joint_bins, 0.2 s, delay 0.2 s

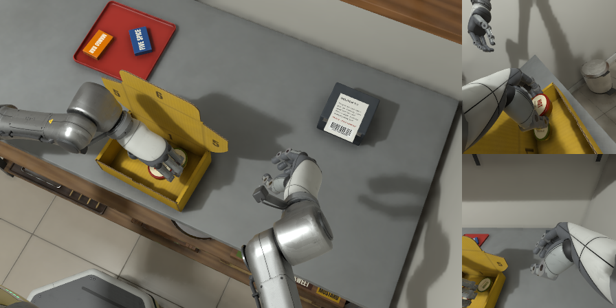R joints 63 111 -75 132 72 -23 81, 552 -394 276, 14 56 -82, 97 -25 -1, 22, tips 15 32 134, 25 70 136, 6 70 135, -11 70 131. L joints 50 19 -51 113 64 -71 -11, 505 -136 112, 4 -13 -99, 8 99 -12, 51, tips 13 -18 134, 25 -84 136, 7 -86 136, -11 -79 131. Torso joints 747. Base. Camera 202 -469 1253, 33 16 -93, 42 -91 -1

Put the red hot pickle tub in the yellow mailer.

128 128 128 128 128 128 128 54 128 128 128 128 128 128 128 128 128 128 128 128 120 127 121 120 122 137 119 89 128 128 128 128 128 128 128 128 128 128 128 128 128 128 128 128
